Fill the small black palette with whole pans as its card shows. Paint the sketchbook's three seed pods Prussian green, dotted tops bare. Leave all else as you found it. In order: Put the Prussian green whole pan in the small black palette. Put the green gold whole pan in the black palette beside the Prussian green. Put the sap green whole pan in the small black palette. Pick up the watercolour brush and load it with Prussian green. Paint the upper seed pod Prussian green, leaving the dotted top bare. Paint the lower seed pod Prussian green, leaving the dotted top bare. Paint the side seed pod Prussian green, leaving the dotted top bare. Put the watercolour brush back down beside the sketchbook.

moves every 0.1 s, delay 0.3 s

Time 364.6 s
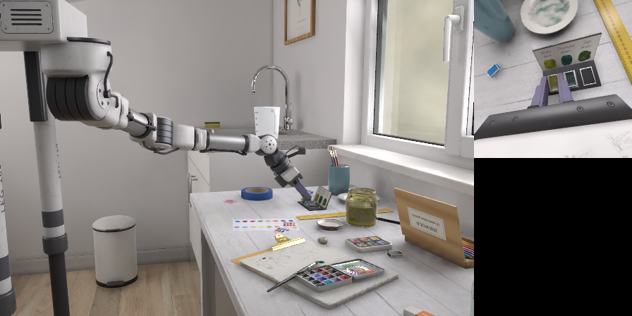C508 R559580606563577511518500402018e442522559

hold
R501502501
hold
hold
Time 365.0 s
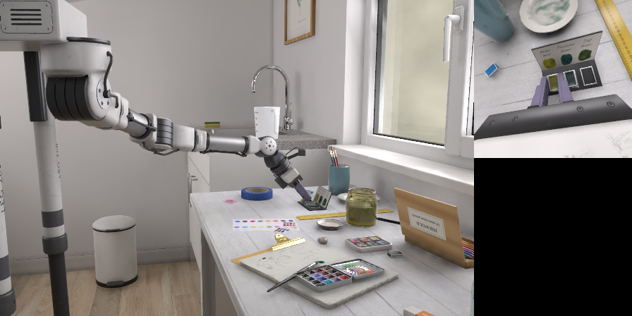C508 R559582607563577511518500402018e442522559

R501501501500500500510
R501501501500500500506
hold
hold
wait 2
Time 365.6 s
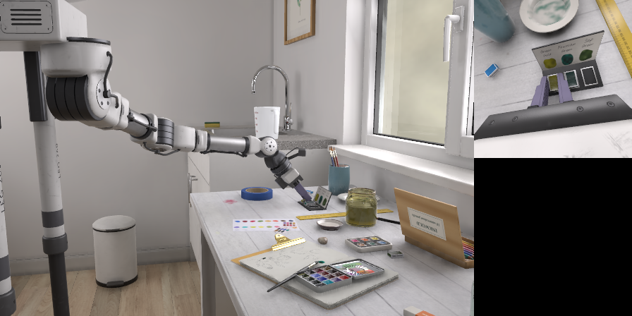C508 R559582607563577511518500402021e443523559

hold
hold
R500490499
R500481496
R503477482
